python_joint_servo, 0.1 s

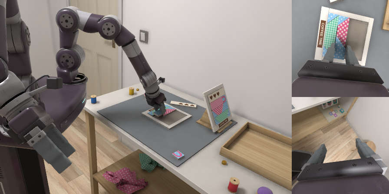R joints 66 -11 5 147 75 36 23, 285 -383 1096, 67 -12 -73, 31 -85 42, 94. L joints 6 4 81 64 -64 21 -76, 462 306 854, 29 36 -89, 78 -62 0, 36. Torso joints 711. Base. Camera 486 -745 1432, -9 90 -44, 99 12 5
right.servo_j([1.147, -0.192, 0.095, 2.573, 1.313, 0.620, 0.393])
right.gripper.move(0.094)
left.servo_j([0.110, 0.077, 1.422, 1.117, -1.111, 0.370, -1.331])
left.gripper.move(0.036)
torso.move(0.711)
base.move(0.000, 0.000, 0.000)

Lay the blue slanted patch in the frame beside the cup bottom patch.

left.servo_j([0.111, 0.096, 1.440, 1.088, -1.130, 0.366, -1.312])
left.gripper.move(0.030)
